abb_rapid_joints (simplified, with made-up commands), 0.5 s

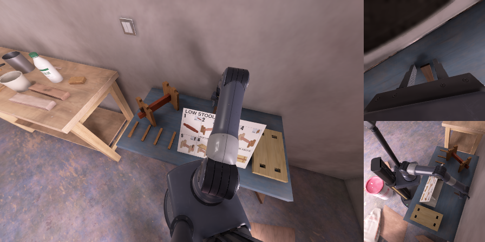R joints 30 77 50 0 52 15, 586 -297 13, 2 -1 -100, -70 -72 -1, 46. Torso joints 573. Base. Camera 10 135 806, 53 -14 -83, -25 -97 0
MoveAbsJ [29.5,76.6,50.2,0.1,51.9,14.8], v10, fine, tool0;
g_MoveTo 45.8;
Set_torso [573.3];
Set_base [0.0,0.0,0.0];

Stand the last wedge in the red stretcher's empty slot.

MoveAbsJ [29.5,76.8,50.4,-0.1,51.7,14.9], v10, fine, tool0;
g_MoveTo 16.7;
Set_base [0.0,-0.2,0.0];
